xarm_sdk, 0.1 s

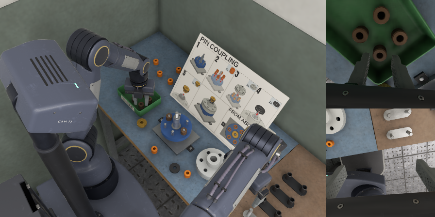R 352 -230 276, 0 0 -100, 0 -100 0, 110. L 369 323 45, 1 0 -100, 75 -66 0, 34. Base. Camera -32 -420 1133, 34 49 -80, 82 -57 0
right.set_servo_cartesian([351.6, -230.0, 276.4, -180.0, 0.1, 0.0])
right.set_gripper_position(850)
left.set_servo_cartesian([368.5, 322.6, 44.8, 179.7, -0.2, 48.9])
left.set_gripper_position(261)
base.move(0.0, 0.0, 0.0)

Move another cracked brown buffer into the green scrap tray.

right.set_servo_cartesian([351.0, -229.9, 276.6, -180.0, 0.1, 0.0])
left.set_servo_cartesian([372.1, 307.3, 79.3, 179.8, -0.1, 31.4])
base.move(0.0, -0.1, 0.0)
